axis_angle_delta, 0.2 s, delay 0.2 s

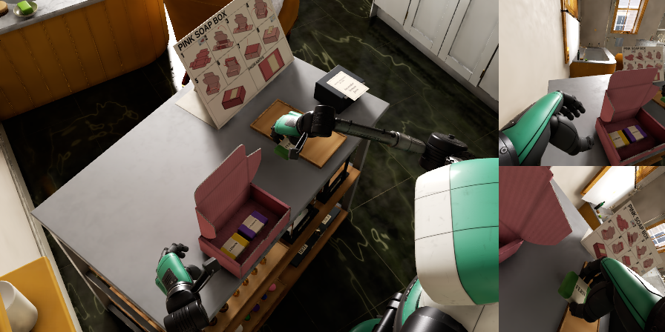R 608 -267 845, 1 -21 -98, 100 0 1, 45, tips 16 16 124, 21 76 126, 4 76 126, -13 71 121, -28 88 110. L 556 187 929, 8 -64 -76, -100 -1 -9, 47, tips 15 -16 125, 21 -78 125, 4 -78 126, -12 -78 122, -27 -80 109. Base. Camera 173 475 1904, 36 -47 -81, -80 -60 -1

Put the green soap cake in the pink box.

right position: -4.7 10.6 0.5; rotation: 0.34 0.93 -0.11 0.6; gripper: 3.0; thumb: 0.1 1.6 -0.3; index: 0.0 -1.0 -0.2; middle: 0.0 -0.6 -0.1; ring: 0.0 -0.1 -0.1; little: 0.0 0.1 0.0
left position: 0.0 0.0 0.0; gripper: 4.6; thumb: 0.0 0.0 0.0; middle: 0.0 0.1 0.0; ring: 0.0 0.0 0.0; little: -0.1 0.0 0.0
base: 0.0 0.0 0.0
